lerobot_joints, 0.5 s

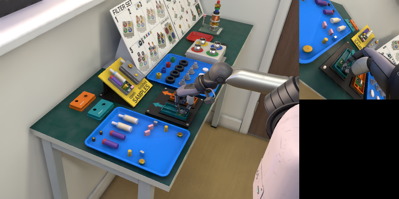R joints 122 131 53 128 -121 -57 14, 333 -401 34, 3 1 -100, 99 -16 3, 3, tips 13 27 104, 13 48 106, 6 37 54, -8 36 48. Torso joints 729. Base. Camera 259 443 697, 17 -78 -60, -96 -26 6
{"j1.pos": 122.4, "j2.pos": 131.4, "j3.pos": 53.3, "j4.pos": 128.0, "j5.pos": -121.3, "j6.pos": -56.5, "j7.pos": 14.0, "grip.pos": 4, "thumb_x.pos": 13.0, "thumb_y.pos": 26.6, "thumb_z.pos": 104.4, "index_x.pos": 13.3, "index_y.pos": 48.1, "index_z.pos": 106.0, "middle_x.pos": 5.6, "middle_y.pos": 37.0, "middle_z.pos": 53.9, "ring_x.pos": -8.3, "ring_y.pos": 35.7, "ring_z.pos": 48.5, "t1.pos": 729.0, "forward.pos": 0.0, "left.pos": 0.0, "turn_left.pos": 0.0}

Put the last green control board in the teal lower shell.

{"j1.pos": 122.4, "j2.pos": 131.3, "j3.pos": 53.2, "j4.pos": 127.8, "j5.pos": -121.3, "j6.pos": -56.4, "j7.pos": 13.9, "grip.pos": 11, "thumb_x.pos": 12.9, "thumb_y.pos": 24.2, "thumb_z.pos": 103.3, "index_x.pos": 12.4, "index_y.pos": 53.8, "index_z.pos": 105.4, "middle_x.pos": 5.6, "middle_y.pos": 37.1, "middle_z.pos": 53.9, "ring_x.pos": -8.3, "ring_y.pos": 35.8, "ring_z.pos": 48.5, "t1.pos": 729.0, "forward.pos": 0.0, "left.pos": -0.2, "turn_left.pos": 0.0}
